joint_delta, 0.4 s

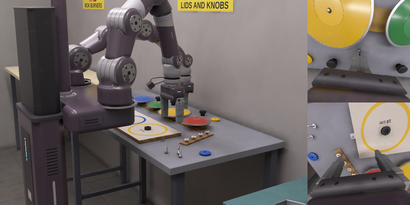R joints -19 15 25 121 0 19 19, 338 -93 86, 0 0 -100, 0 100 0, 94. L joints 0 60 8 62 0 49 -4, 590 189 33, 0 0 -100, 6 100 0, 3. Torso joints 619. Base. Camera -492 -1368 512, 49 84 -24, 86 -51 -1

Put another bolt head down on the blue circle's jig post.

R501498518487500499499425 L499454470526500550501497 T503 B500500500
